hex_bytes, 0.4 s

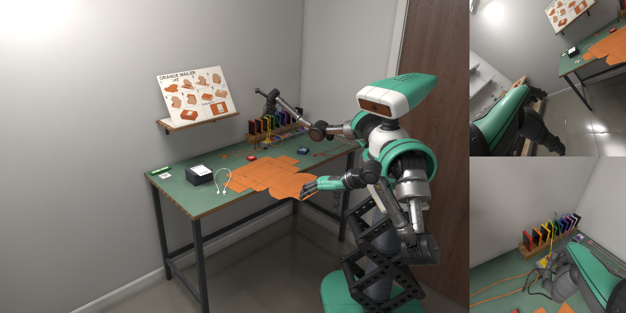R 152 660 2004, -38 91 15, 38 0 93, 0, tips 18 41 105, 19 54 107, 7 44 64, -10 43 56, -22 41 51. L 268 635 980, -23 96 14, 82 27 -51, 96, tips 15 12 123, 21 -106 124, 4 -106 125, -13 -107 122, -28 -104 102. Base. Camera 1763, -2 42 91, 100 4 0

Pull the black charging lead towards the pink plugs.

8B985D4D785F7FF728FFF800800800800800800800800800800800800800800800800800800800800800000800800800800800800800800800800800800800800800800800800
